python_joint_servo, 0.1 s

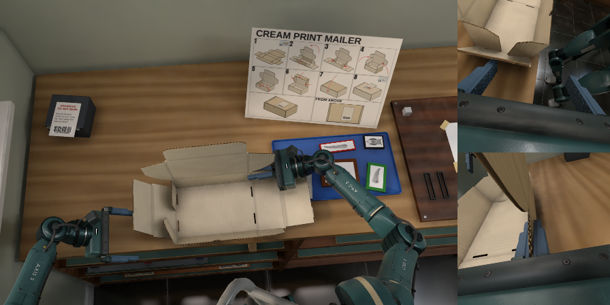R joints 32 41 -44 77 -51 56 -91, 509 -129 59, 18 95 -26, 98 -19 1, 2. L joints 61 66 -78 90 -42 70 -96, 417 232 105, -15 -82 -55, -98 18 0, 110. Torso joints 394. Base. Camera 94 60 1298, 37 -11 -92, -27 -96 0
right.servo_j([0.565, 0.713, -0.777, 1.341, -0.897, 0.985, -1.584])
right.gripper.move(0.002)
left.servo_j([1.058, 1.150, -1.368, 1.566, -0.736, 1.229, -1.674])
left.gripper.move(0.110)
torso.move(0.394)
base.move(0.000, 0.000, 0.000)

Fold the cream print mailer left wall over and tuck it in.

right.servo_j([0.573, 0.719, -0.787, 1.350, -0.915, 0.976, -1.569])
right.gripper.move(0.000)
left.servo_j([0.994, 1.133, -1.323, 1.639, -0.649, 1.173, -1.763])
